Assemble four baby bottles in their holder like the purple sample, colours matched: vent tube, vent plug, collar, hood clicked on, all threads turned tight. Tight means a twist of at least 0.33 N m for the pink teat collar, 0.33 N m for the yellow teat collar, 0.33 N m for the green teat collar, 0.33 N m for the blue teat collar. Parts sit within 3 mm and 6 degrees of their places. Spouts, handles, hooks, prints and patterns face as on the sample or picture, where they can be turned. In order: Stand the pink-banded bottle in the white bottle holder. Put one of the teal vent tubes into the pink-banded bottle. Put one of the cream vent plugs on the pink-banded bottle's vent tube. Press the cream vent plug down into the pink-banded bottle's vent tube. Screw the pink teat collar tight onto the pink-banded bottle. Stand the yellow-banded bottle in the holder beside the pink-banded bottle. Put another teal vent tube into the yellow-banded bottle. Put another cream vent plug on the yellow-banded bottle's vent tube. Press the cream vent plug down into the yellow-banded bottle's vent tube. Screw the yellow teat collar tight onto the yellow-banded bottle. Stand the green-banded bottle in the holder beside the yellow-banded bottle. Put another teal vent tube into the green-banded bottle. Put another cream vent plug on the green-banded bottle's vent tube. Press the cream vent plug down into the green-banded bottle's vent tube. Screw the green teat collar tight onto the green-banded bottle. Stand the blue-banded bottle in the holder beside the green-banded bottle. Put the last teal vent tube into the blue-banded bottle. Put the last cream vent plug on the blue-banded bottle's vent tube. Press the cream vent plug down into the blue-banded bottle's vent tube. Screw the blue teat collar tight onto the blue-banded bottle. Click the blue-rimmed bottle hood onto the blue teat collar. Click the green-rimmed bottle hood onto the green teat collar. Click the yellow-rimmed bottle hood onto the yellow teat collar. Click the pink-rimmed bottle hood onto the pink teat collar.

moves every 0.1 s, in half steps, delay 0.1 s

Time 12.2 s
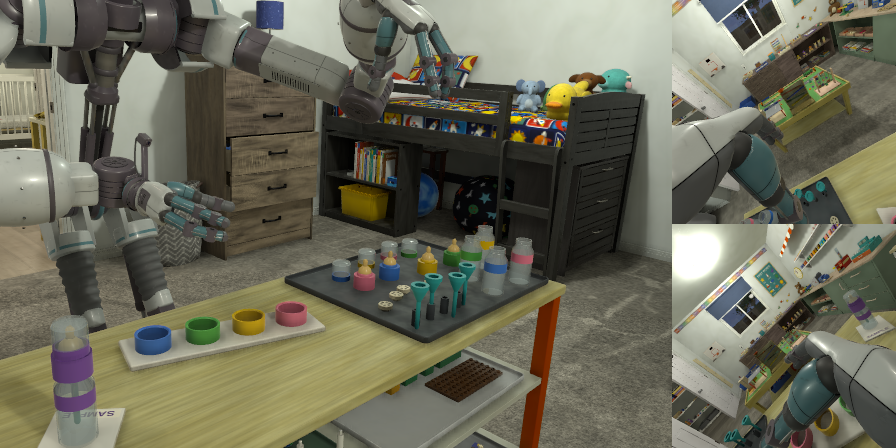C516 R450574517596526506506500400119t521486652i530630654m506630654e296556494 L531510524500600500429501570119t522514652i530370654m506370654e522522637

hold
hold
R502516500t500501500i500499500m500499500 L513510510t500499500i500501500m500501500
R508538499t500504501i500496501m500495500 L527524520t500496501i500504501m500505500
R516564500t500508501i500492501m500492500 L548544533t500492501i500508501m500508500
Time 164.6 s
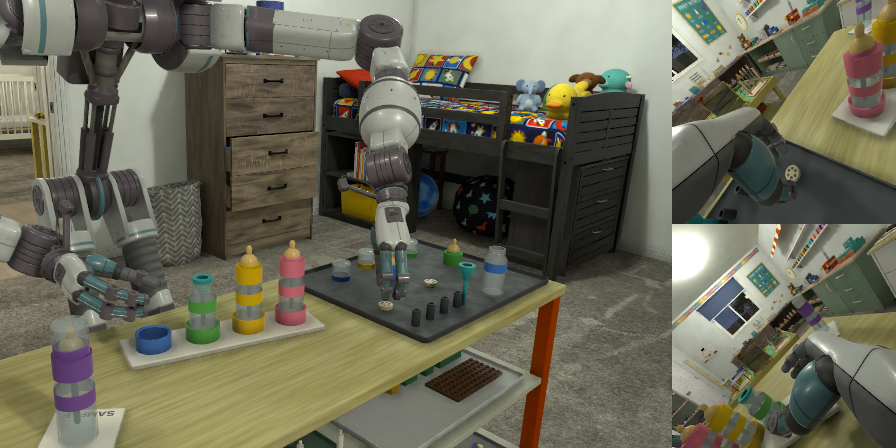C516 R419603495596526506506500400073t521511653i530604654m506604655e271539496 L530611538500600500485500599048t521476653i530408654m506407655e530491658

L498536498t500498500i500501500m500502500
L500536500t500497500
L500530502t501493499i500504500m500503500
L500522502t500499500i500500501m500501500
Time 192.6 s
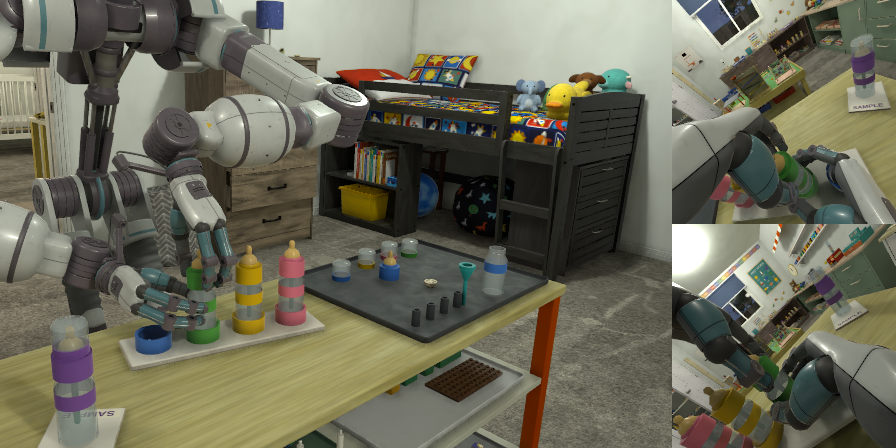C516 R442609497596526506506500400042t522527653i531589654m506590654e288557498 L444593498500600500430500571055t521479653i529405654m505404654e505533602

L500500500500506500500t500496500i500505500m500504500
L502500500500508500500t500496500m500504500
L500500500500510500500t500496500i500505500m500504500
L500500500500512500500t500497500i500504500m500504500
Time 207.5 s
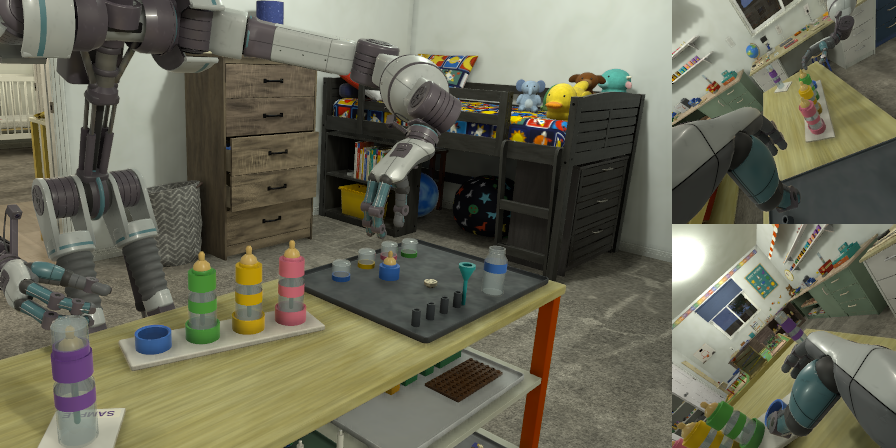C516 R400603485596526506507500400072t522512653i529605654m506604654e262522495 L530578538500600501558500581068t521486653i530398655m506398655e528504664

L562510529500462498500
L563508527500462498500
L560512529500462500500
L562512529498462500500
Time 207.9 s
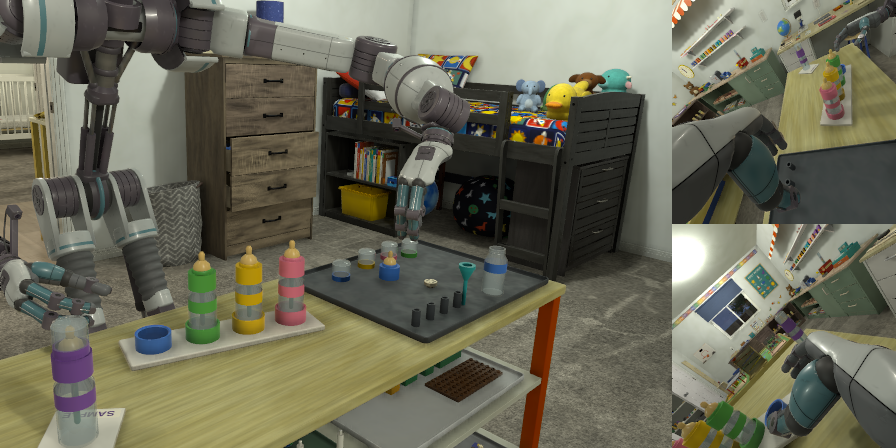C516 R400603485596526506507500400072t522512653i529605654m506604654e262522495 L545580545499600501530500595068t521486653i530398655m506398655e527502674

L565510528498462498500
L564510530500462498500e498486526
L563510527500462498500e499484522
L563510527500462498500e497488522
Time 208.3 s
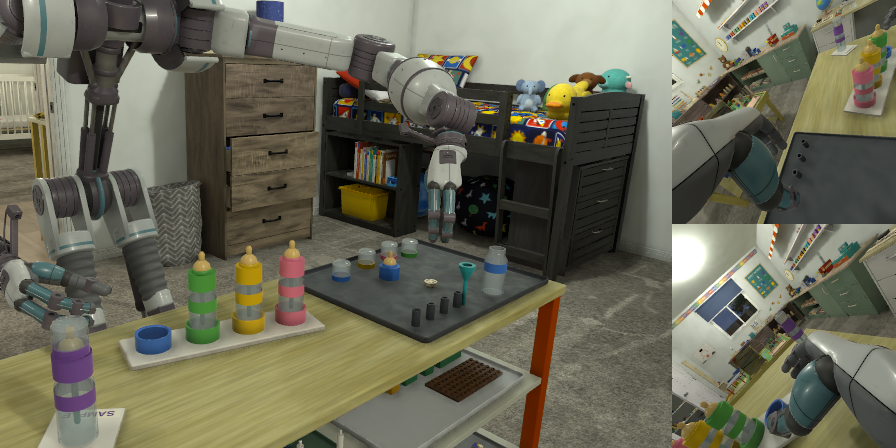C516 R400603485596526506507500400072t522512653i529605654m506604654e262522495 L559583551500600500502500600068t521486653i530398655m506398655e527500680

L560512529500464498500e497492518
L562510529500464498500
L563512527500462500500
L565512528500462500500
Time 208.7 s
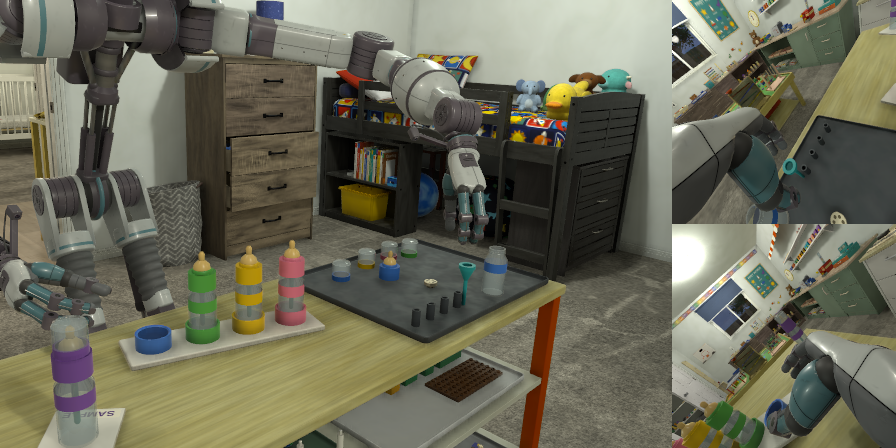C516 R400603485596526506507500400072t522512653i529605654m506604654e262522495 L572585557499600500475500597068t521486653i530398655m506398655e526499683

L564512530500462498500
L572512533500466498500e499496504
L576512533500472498500e500498498
L565512528500482498500e501502494
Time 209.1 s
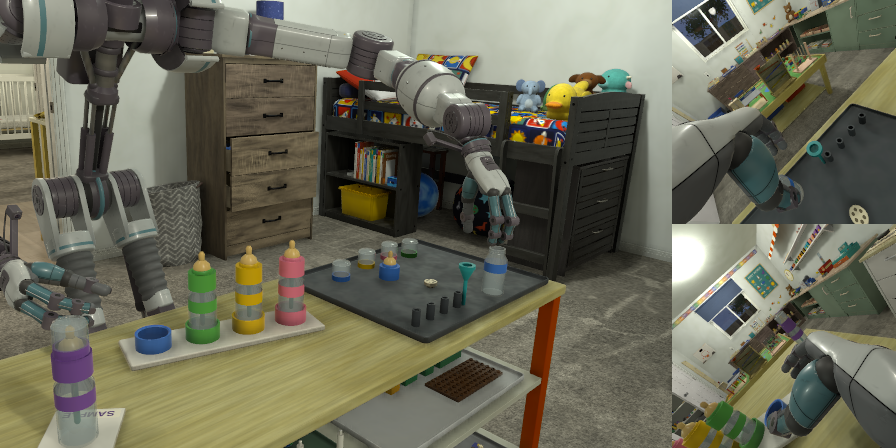C516 R400603485596526506507500400072t522512653i529605654m506604654e262522495 L585587563499600500454500589068t521486653i530398655m506398655e526499684

L543510521
L523506511500498498500
hold
hold
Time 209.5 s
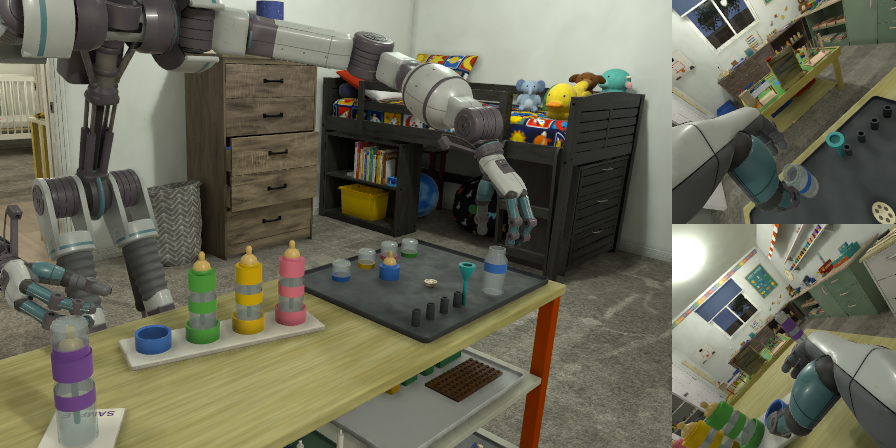C516 R400603485596526506507500400072t522512653i529605654m506604654e262522495 L594589566500600500448500586068t521486653i530398655m506398655e526500683

hold
L500520500
L500542500
L498566500
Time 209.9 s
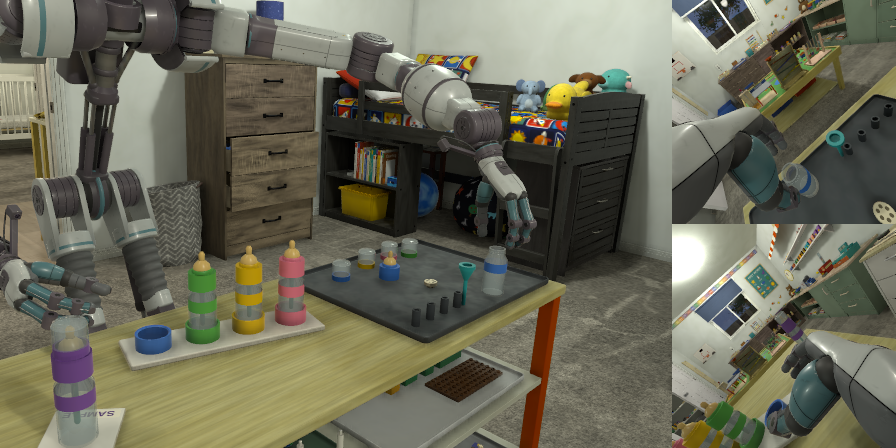C516 R400603485596526506507500400072t522512653i529605654m506604654e262522495 L593591567500600500448500586068t521486653i530398655m506398655e526500682

L500576498e499528478
L500566498
L500544500
L498522502
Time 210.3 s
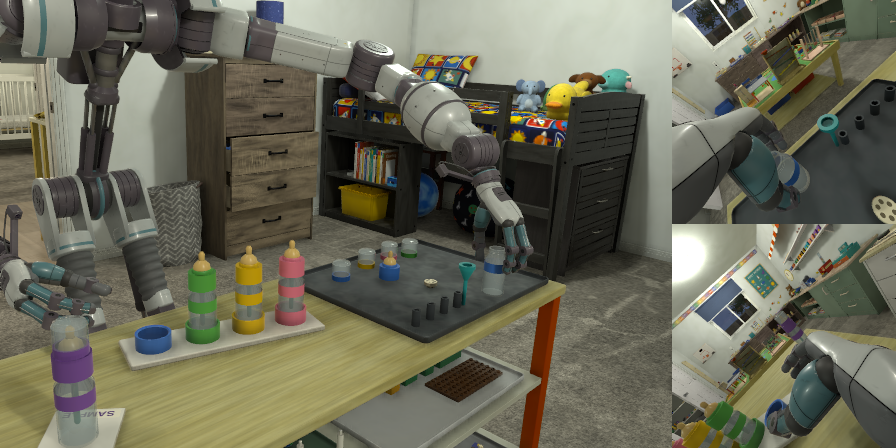C516 R400603485596526506507500400072t522512653i529605654m506604654e262522495 L594605566500600500448500586068t521486653i530398655m506398655e526506678

L498508500
hold
hold
Lt500497500i500502500m500502500
Lt500494500i500505500m500505500
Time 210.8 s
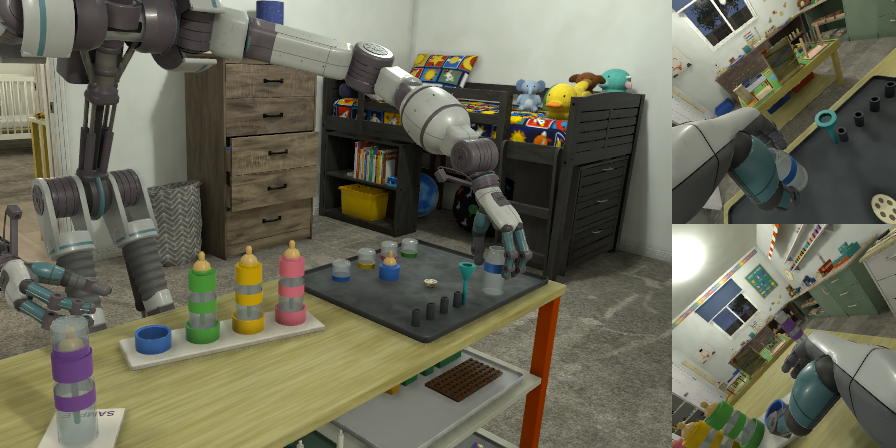C516 R400603485596526506507500400072t522512653i529605654m506604654e262522495 L593607566500600500448500586067t521486653i530398655m506398655e526507678

Lm500505500
Lt500495500i500505500m500505500
Lt500496500i500505500m500506500
Li500505500m500506500
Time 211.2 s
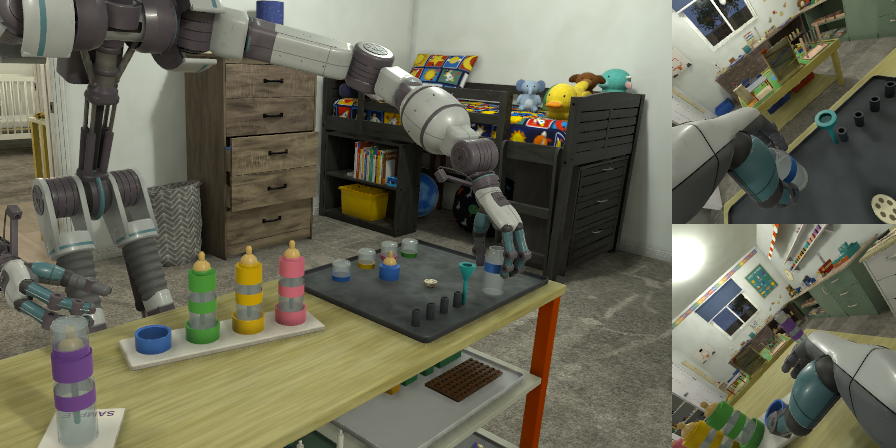C516 R400603485596526506507500400072t522512653i529605654m506604654e262522495 L593607566500600500448500586055t522480653i530404655m506405655e526507678

Lt500497500i500505500m500506500
Lt500496500i500506500m500506500
Li500506500m500506500
Lt500496500i500506500m500506500
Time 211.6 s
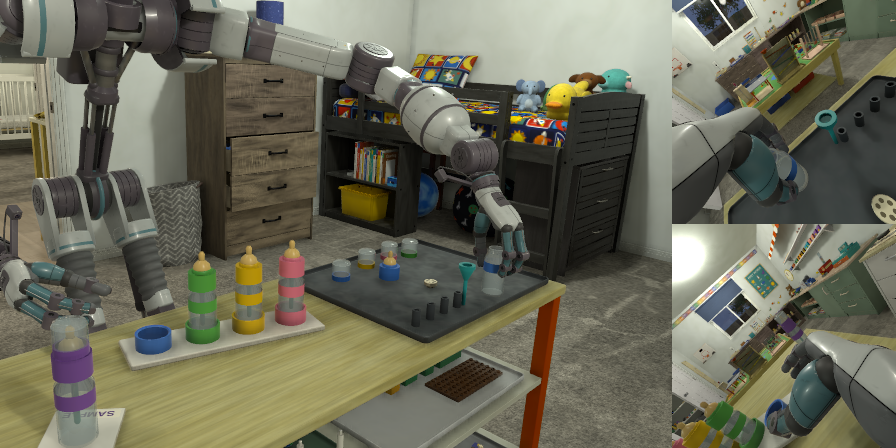C516 R400603485596526506507500400072t522512653i529605654m506604654e262522495 L593607566500600500448500586045t522477653i530411655m506412655e526507678

Lt500501500i500506500m500500499
Li500506500m500499499
Lt500490499i500505499m500504499
Lt501480496i499509497m500508498
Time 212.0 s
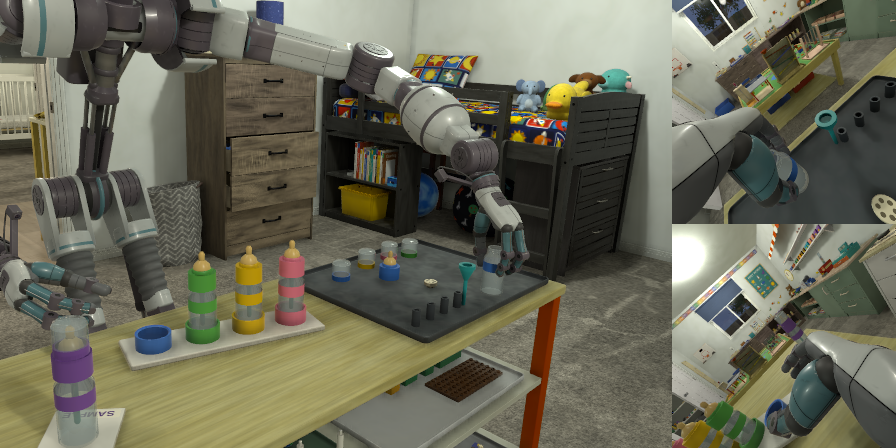C516 R400603485596526506507500400072t522512653i529605654m506604654e262522495 L593607566500600500448500586043t521478653i530416655m506413654e526507678

L500498500t502472494i499513496m500510498
L500486500t501481496i500510497m500507498
L496468499t501483497
L476446499500502500500
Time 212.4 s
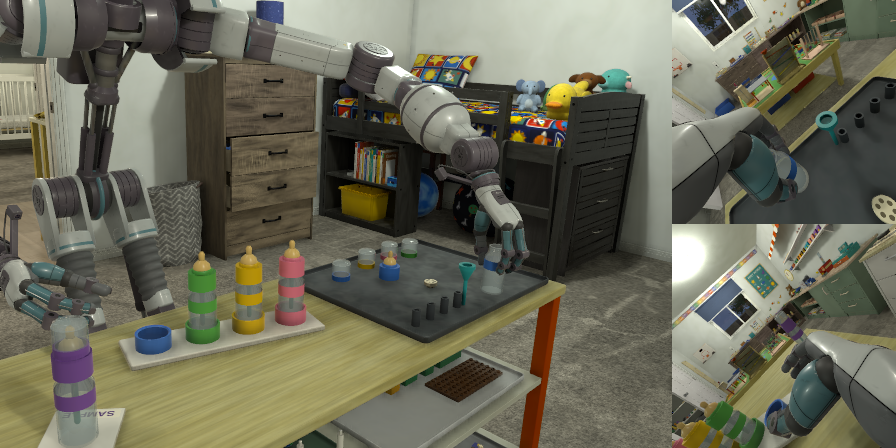C516 R400603485596526506507500400072t522512653i529605654m506604654e262522495 L593604566500600500448500586040t522475653i530416654m505413655e526506679

L452434495i499509498
L426436493500506500500e498462538
L407446488500508500500t501481496i499511497m501508497
L397460485500510502500t501478495i500513496m501509497
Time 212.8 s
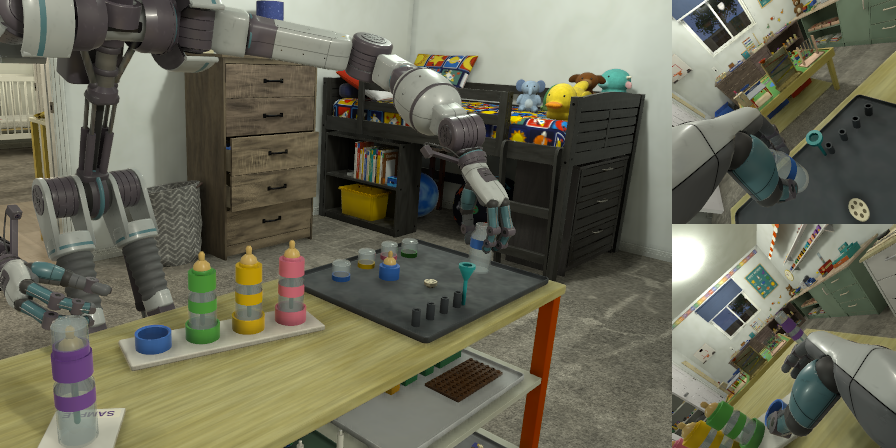C516 R400603485596526506507500400072t522512653i529605654m506604654e262522495 L579591565501600500452501587040t522475653i530415655m505414655e525499687

L393468482502510502500t502476495i500514496
L390476480502512502500
L390480480500512502500e496492516
L388486478500512502500e499494506
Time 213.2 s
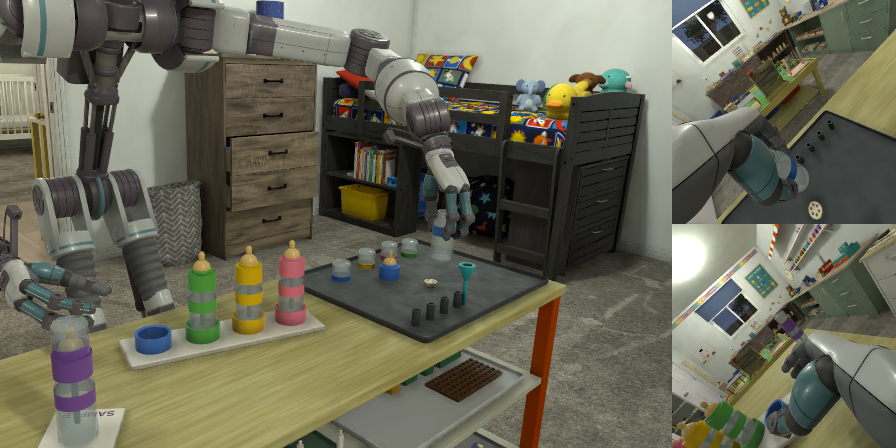C516 R400603485596526506507500400072t522512653i529605654m506604654e262522495 L556585561501600500459500591040t522475653i530416654m506414654e524497692

L388488476500510502500e500498498
L389496474502510502500e503504490
L391492472500512502500e504504484
L389498472500512502500e505508479
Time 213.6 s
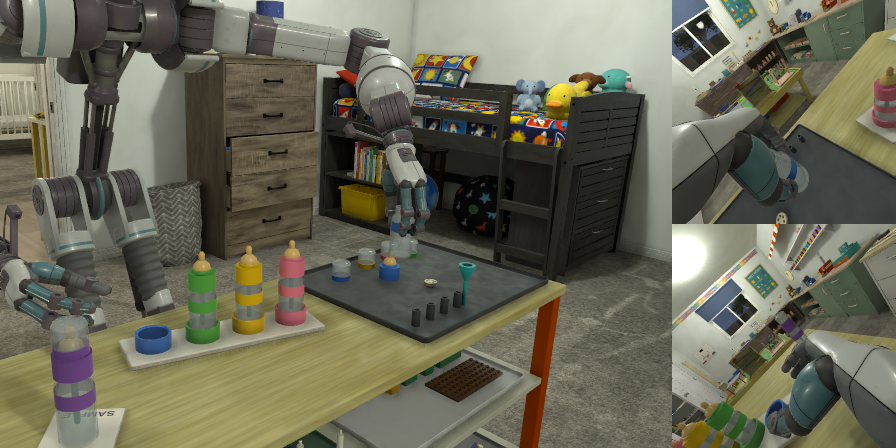C516 R400604485596526506507500400072t522512653i529605654m506604654e262522495 L532584555501600500466500594040t522475653i530416654m506414654e524497691

L391494470500512502500
L391498470502512502500
L391498468500510500500
L392498466500510500500e509514451
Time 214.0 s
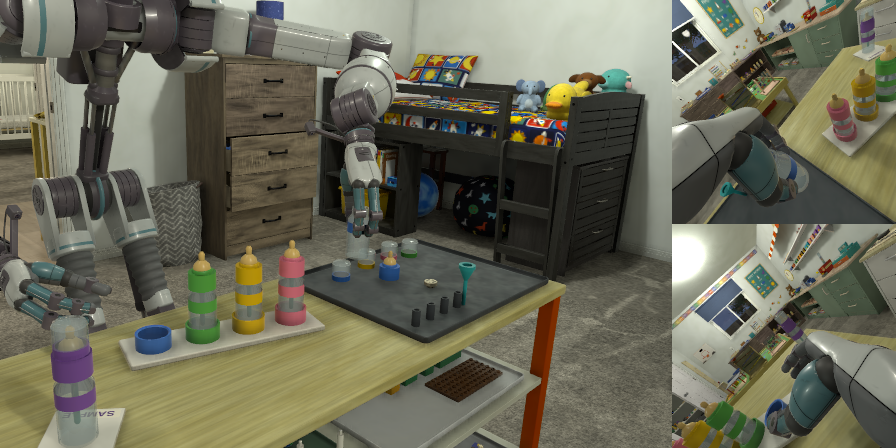C516 R400603485596526506507500400072t522512653i529605654m506604654e262522495 L509583549501600500474500596040t522475653i530416654m506414654e526501684

L392498466500512502500e510510447
L392498466500512502500
L392498464500512502500
L392498462500510500500t501479495i499511497e505522424
